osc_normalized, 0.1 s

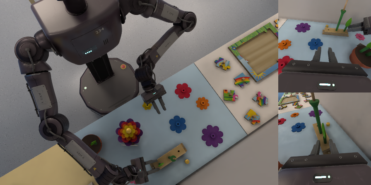R 700 -38 64, 27 81 -52, 95 -31 0, 30. L 488 127 120, 82 0 -57, 0 -100 0, 23. Base. Camera 594 -74 1127, -23 15 -96, 53 85 0

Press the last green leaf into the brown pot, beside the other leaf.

[0.015, 0.038, -0.026, 0.000, 0.000, 0.000, 0.45, 0.002, 0.003, -0.001, 0.000, 0.000, 0.000, 0.57, 0.000, 0.000, 0.000]
